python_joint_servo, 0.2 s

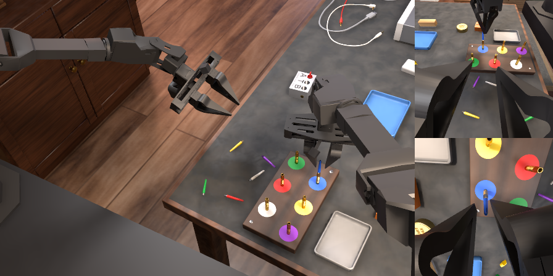R joints 35 26 84 0 71 22, 439 -201 98, -1 -1 -100, -24 97 -1, 17. L joints 37 31 82 73 49 68, 442 4 171, -2 -88 -47, -97 14 -21, 28. Camera -136 -346 853, 53 39 -75, 48 -87 -11
right.servo_j([0.619, 0.457, 1.458, -0.003, 1.242, 0.378])
right.gripper.move(0.017)
left.servo_j([0.637, 0.542, 1.439, 1.267, 0.861, 1.185])
left.gripper.move(0.028)

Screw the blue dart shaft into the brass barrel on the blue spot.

right.servo_j([0.618, 0.458, 1.458, -0.004, 1.242, -0.027])
